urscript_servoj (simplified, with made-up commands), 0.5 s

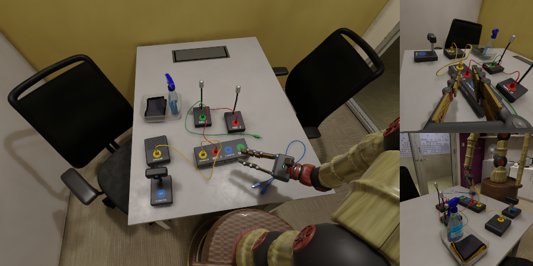R joints 42 0 60 110 69 78 -4, 380 28 136, 37 89 -26, 92 -32 23, 29. Torso joints 124. Base. Head 3 58. Camera 42 193 851, 53 3 -85, 5 -100 0
servoj([0.7280, -0.0059, 1.0387, 1.9271, 1.1996, 1.3695, -0.0620])
rq_move(199)
set_torso([0.124])
set_base([0.000, 0.000, 0.0000])
set_head([0.0538, 1.0132])

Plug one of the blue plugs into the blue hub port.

servoj([0.7085, -0.0778, 1.0116, 1.8245, 0.9436, 1.3788, -0.4011])
set_base([0.000, 0.000, -0.0002])
set_head([0.0513, 1.0132])
